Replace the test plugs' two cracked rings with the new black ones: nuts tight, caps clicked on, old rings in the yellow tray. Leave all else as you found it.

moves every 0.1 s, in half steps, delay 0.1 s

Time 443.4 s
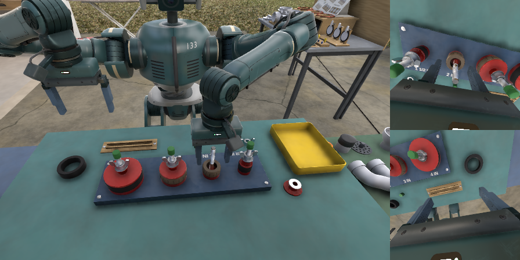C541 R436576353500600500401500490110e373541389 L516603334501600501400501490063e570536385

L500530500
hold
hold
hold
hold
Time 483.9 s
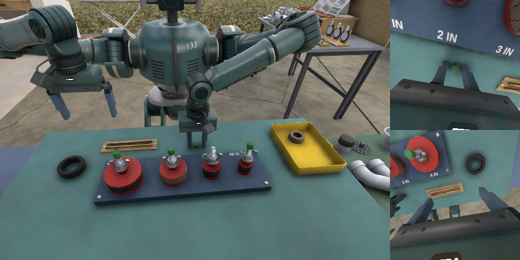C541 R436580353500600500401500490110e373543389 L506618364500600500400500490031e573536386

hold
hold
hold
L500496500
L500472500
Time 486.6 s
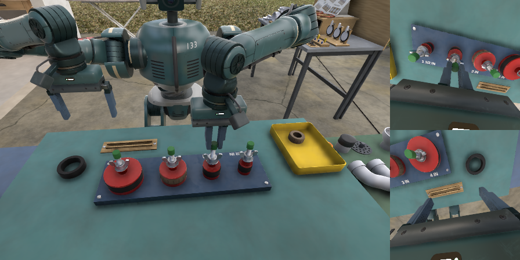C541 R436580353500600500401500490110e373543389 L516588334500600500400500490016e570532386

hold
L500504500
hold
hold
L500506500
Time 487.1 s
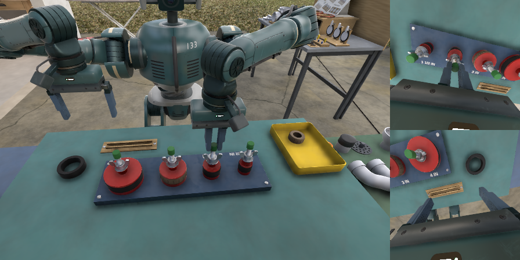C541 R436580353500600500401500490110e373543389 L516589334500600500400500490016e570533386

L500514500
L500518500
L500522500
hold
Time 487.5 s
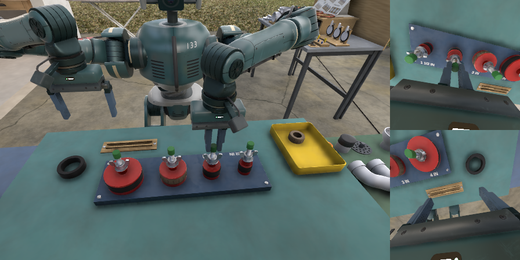C541 R436580353500600500401500490110e373543389 L516590334499600500400499490016e571533386

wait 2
L500514500
L500508498
L500502498
L500498498
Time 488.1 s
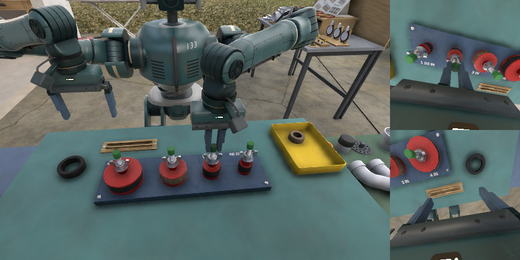C541 R436580353500600500401500490110e373543389 L516590334500600500400500490016e571533386

L500496498
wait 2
R468500498 L500496498498500500515
R436500493
R430502493
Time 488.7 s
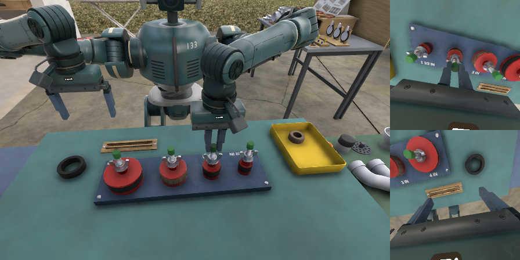C541 R434580353499600500401499490110e371543390 L516590334500600500400500490021e570533386

R444502494 L500496500500500498506
R468500496500500500500 L496478500
L482460499e478480502
L452468497e456484493
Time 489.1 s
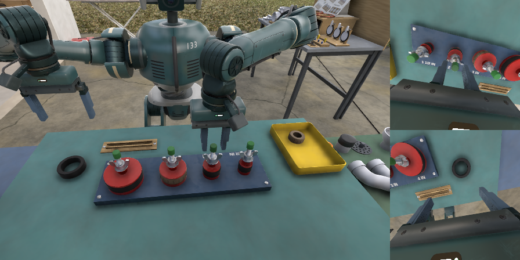C541 R422580351500600500401500490110e365548396 L516587334501600500400500490036e570532386

L424488492e435494481
L411500489e425502479
L415500490e425504481
L432500493e439506488
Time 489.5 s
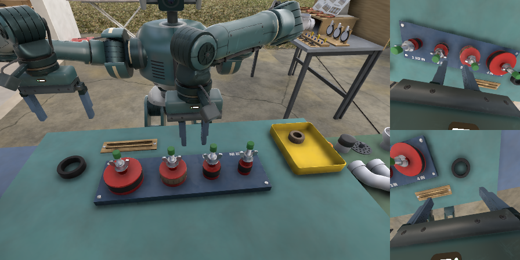C541 R422580351500600500401500490110e365548396 L501583332501600500400501490036e557530383

L452500495500500502500e456506493
L474500498
L492500499
hold
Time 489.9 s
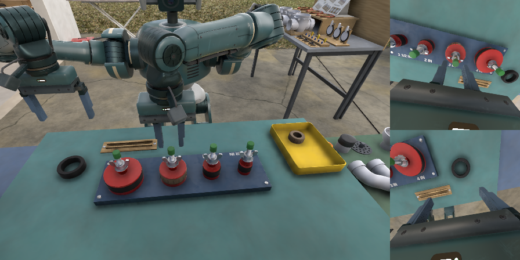C541 R422580351500600500401500490110e365548396 L490583331500600500400500490036e546531381

hold
hold
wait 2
L500516500500500500495
L500530500
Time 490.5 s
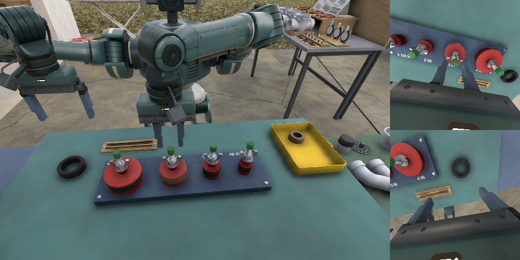C541 R422580351500600500401500490110e365548396 L490583331500600500400500490036e546531381

L500534500
L500526502
L500514502
hold
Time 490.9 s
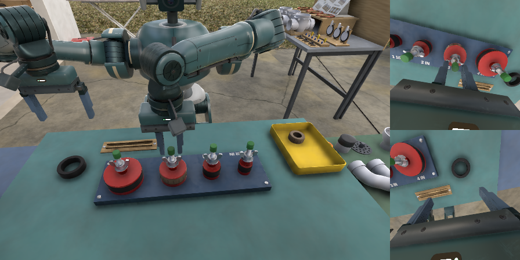C541 R422580351500600500401500490110e365548396 L490590331500600500400500490031e548534380

hold
L500500500500500500469
hold
hold
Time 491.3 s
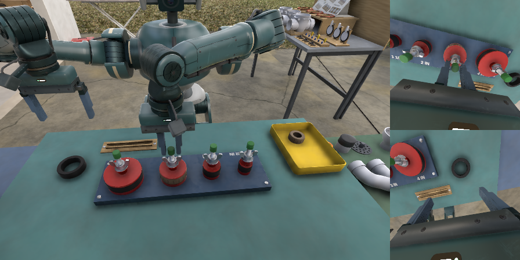C541 R422580351500600500401500490110e365548396 L490590331500600500400500490020e548534380

hold
L500496500
L500476500
L500452504
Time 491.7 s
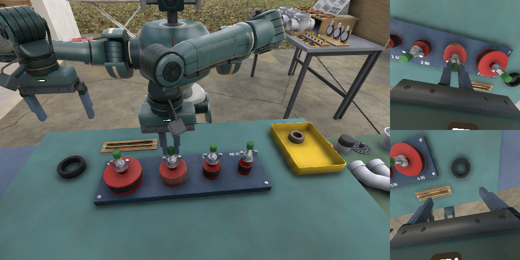C541 R422580351500600500401500490110e365548396 L490590331500600500400500490016e548534380

L494454532
L484474559
L480492581e520466522
L475506592
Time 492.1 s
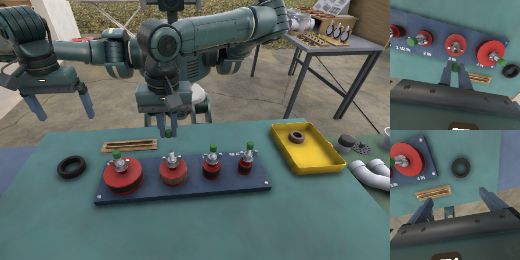C541 R422580351500600500401500490110e365548396 L488582340500600500400500490016e549529382

L478526589
L480548581
L486570557
L491588535e497518488
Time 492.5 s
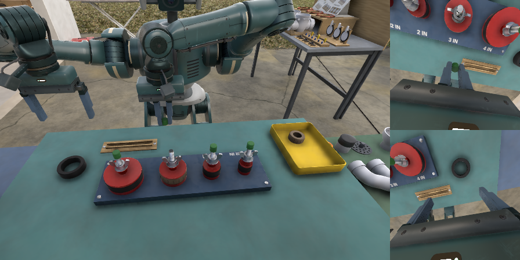C541 R422580351500600500401500490110e365548396 L483589359500600499400500490016e553525386

R500500500 L495598516e491526481
L498596504e489532479
L500584502
L500568500
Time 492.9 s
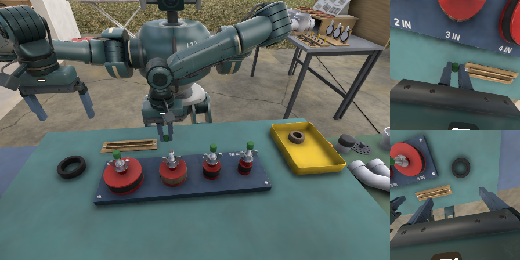C541 R422580351500600500401500490110e365548396 L482610362500600500400500490016e551530382

L502544500
L500524500
L500510500
hold
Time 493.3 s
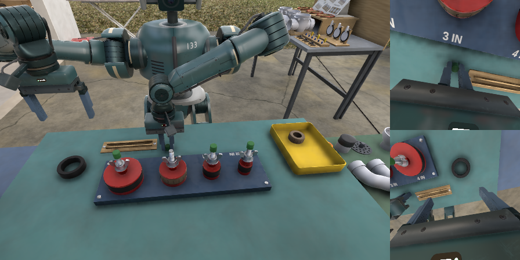C541 R422580351500600500401500490110e365548396 L482618362500600500400500490016e550535379

hold
L500502500
L500502500500500500515
hold
L500500498
hold
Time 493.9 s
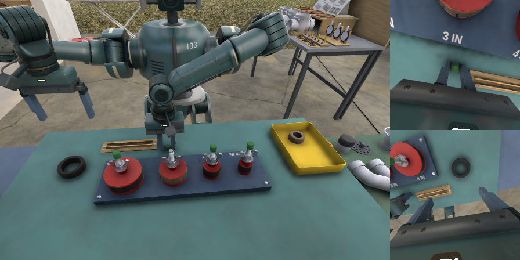C541 R422580351500600500401500490110e365548396 L482619362500600500400500490030e550535379

L500494500
L500470496
L503442490
L508428475
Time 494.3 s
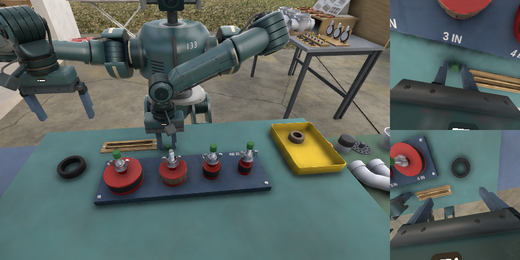C541 R422580351500600500401500490110e365548396 L482616361500600500400500490031e550534380

L511428455500500500532
L515446435e500494504
L520466419e494506496
L522484413e489518489
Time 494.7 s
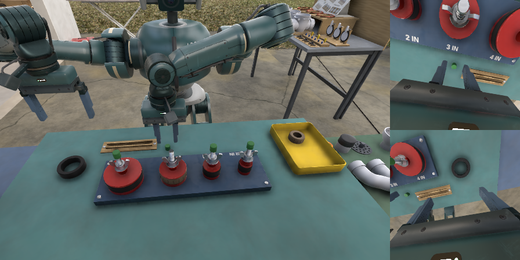C541 R422580351500600500401500490110e365548396 L485601352500600500400500490042e552531382

L522496417
L517500431
L514500451
L506500474
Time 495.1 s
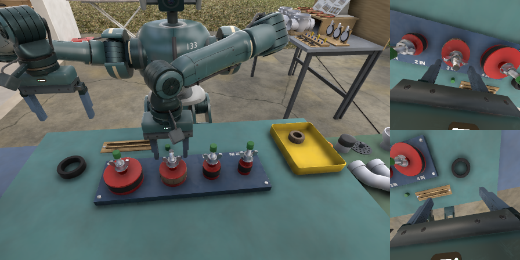C541 R422580351500600500401500490110e365548396 L489599335500600500400500490063e549536379

hold
hold
hold
L502500500
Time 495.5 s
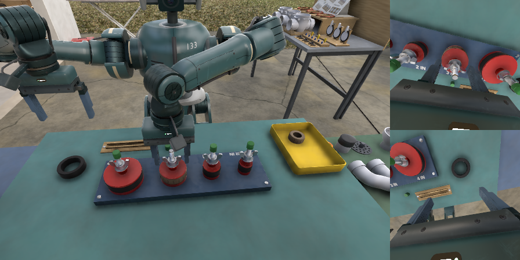C541 R422580351500600500401500490110e365548396 L490599331500600500400500490063e548537378

hold
hold
hold
L500500500500502500500
L500500498500504500460
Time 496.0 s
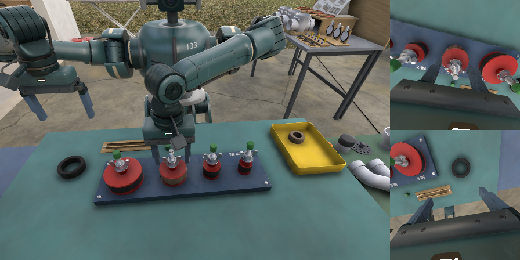C541 R422580351500600500401500490110e365548396 L490599331500600500400500490063e549537378

L500500498500504500460
L500500500500502500460
L500500500500500500460
L502500500500500500490
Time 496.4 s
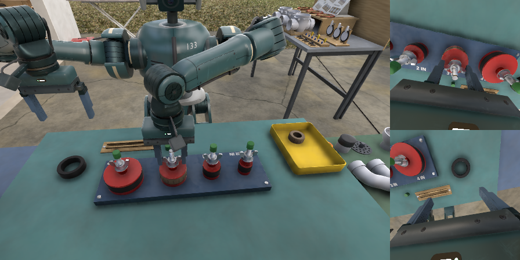C541 R422580351500600500401500490110e365548396 L490599331500600500400500493049e549537378

L502500500500500500490
L502500500500496498490
L502500500500474498500
L502500500500448500500
L502500500500432500500
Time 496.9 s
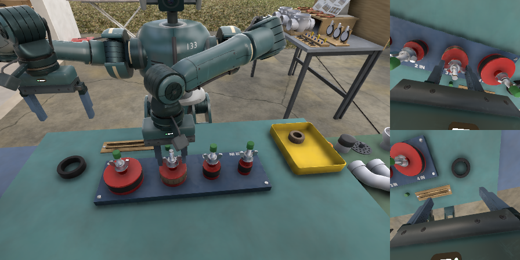C541 R422580351500600500401500490110e365548396 L490599331500600500402500480048e548537378

L502500500500424498500e491482507
L502500500500422500500
L502500500500428500500
L502500500500456498500
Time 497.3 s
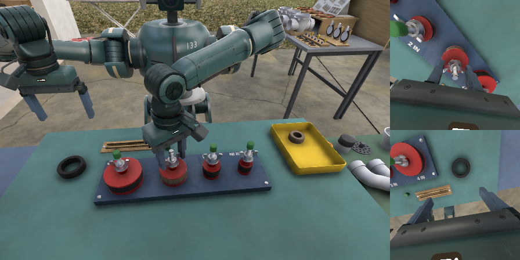C541 R422580351500600500401500490110e365548396 L490599331500600500427500431048e547534379

L502500500500486500510
L502500500500498500508
hold
hold
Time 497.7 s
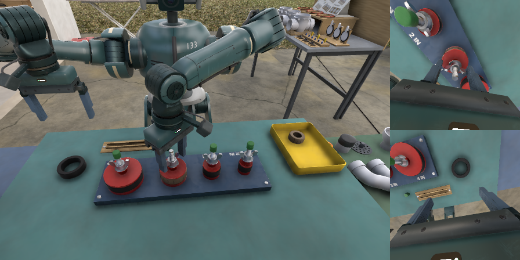C541 R422580351500600500401500490110e365548396 L490599331500600500437500423056e547533380

L496500502
L487498509
L479496518
L472496522
